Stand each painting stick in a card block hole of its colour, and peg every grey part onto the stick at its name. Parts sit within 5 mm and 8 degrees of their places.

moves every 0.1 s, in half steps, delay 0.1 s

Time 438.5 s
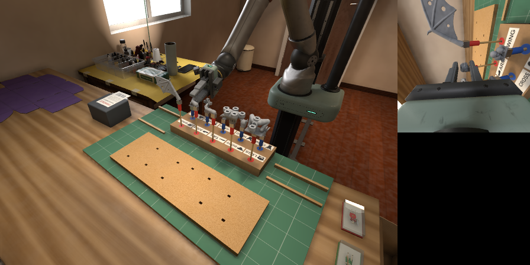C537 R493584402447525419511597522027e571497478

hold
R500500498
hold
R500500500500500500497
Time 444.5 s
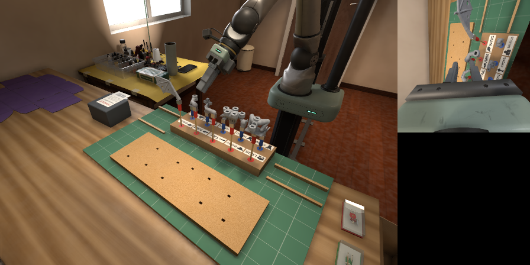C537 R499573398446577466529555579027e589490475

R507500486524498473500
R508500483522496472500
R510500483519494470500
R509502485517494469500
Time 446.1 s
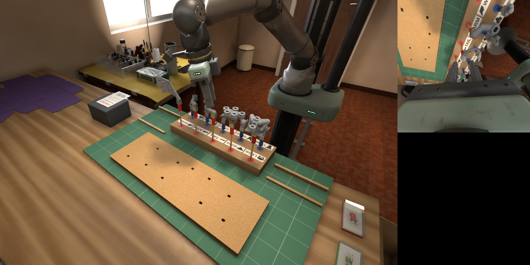C537 R508577385526597498520497598027e554523453

hold
hold
hold
R502506500
R504514501
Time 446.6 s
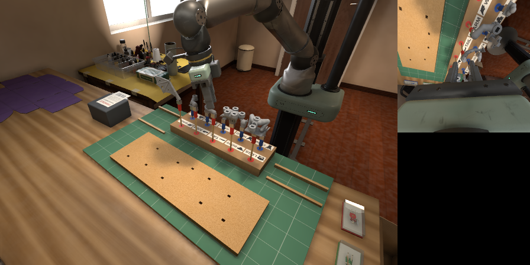C537 R508578385526597498519497598027e554523453

R506522500
R506526500
R506520499
R504512499
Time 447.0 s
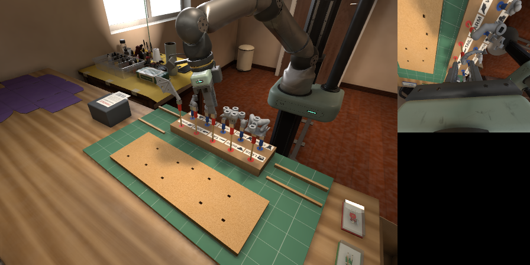C537 R509583385526597498519497598027e554522454

hold
hold
hold
R500500500500500500497
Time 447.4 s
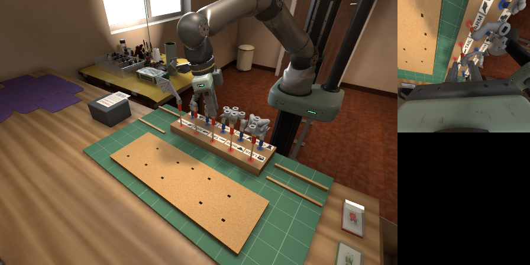C537 R510584385526597498520497598027e554522454

hold
R500500500500500500497
hold
R500500500500500500497
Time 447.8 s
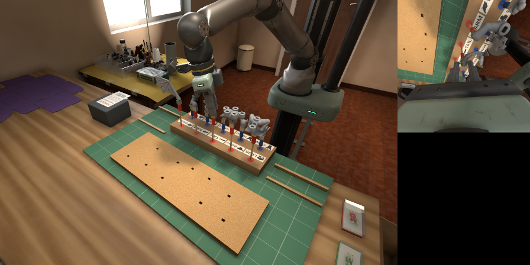C537 R510584385526597498520497598021e554522454

hold
R500500500500500500497
hold
R500500500500500500497
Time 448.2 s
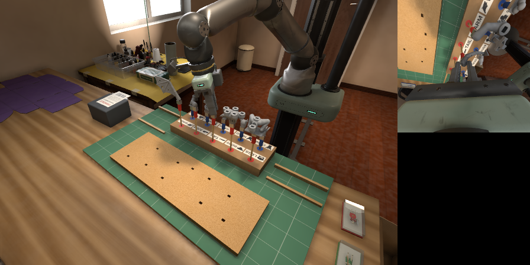C537 R510584385526597498520497598015e554522454

hold
R500500500500500500497
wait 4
R501500498502498501500
R502500493507498502500
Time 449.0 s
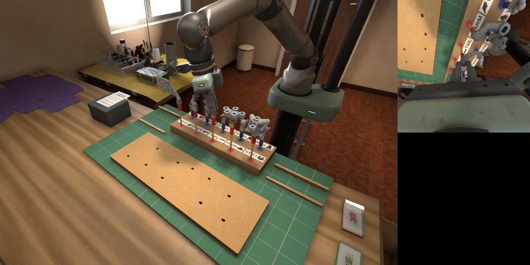C537 R510584385526597498520497598013e554522454

R502500491509496502500
R502502491509496502500
R502502493507496502500
R502500493505498503500
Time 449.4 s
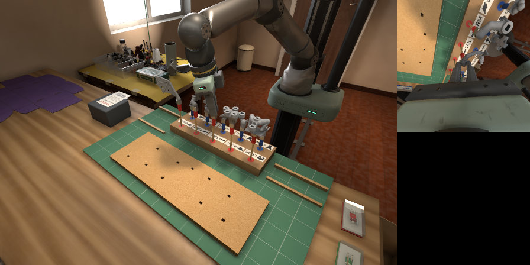C537 R510584383524597504517492598013e555524450

R501500496504498501500
hold
hold
R499500502498500499500
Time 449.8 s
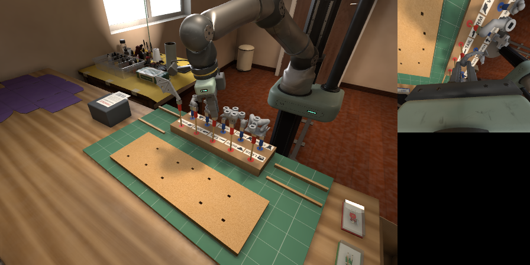C537 R511584382523597507516489598013e555526447

R497500505496500499500
R497500505495500497500
R499500502
R499502502498500499500
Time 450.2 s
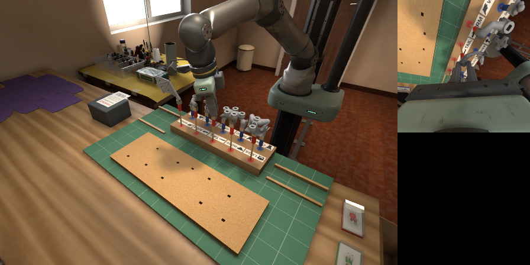C537 R510584383524597505515491598013e554525449

hold
hold
hold
R500500500500500500510
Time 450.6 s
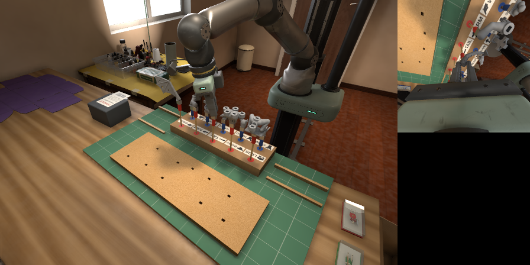C537 R510584383525597504515492599013e554525450

hold
hold
hold
hold
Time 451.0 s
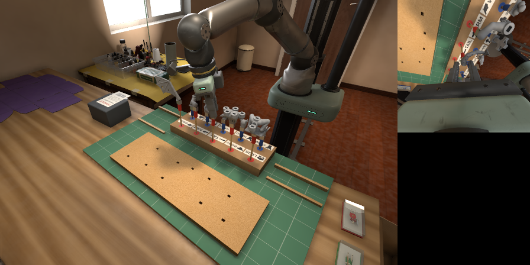C537 R510584383525597504515492599023e554525450

R498496500
R496490499
R496480499
R493474498
R494476500
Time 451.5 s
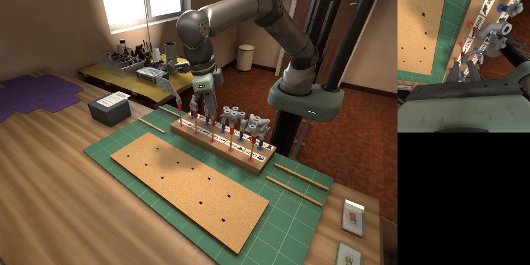C537 R509582383525597504515492599023e554525449

R496484499
hold
hold
hold
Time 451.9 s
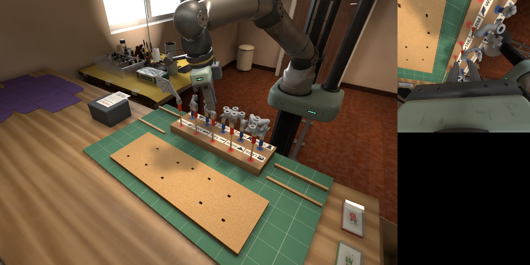C537 R508578383525597504515492599023e554527448

R503496497500504498531
R505494495497510497500
R510490491495516495500
R516484490492522494500
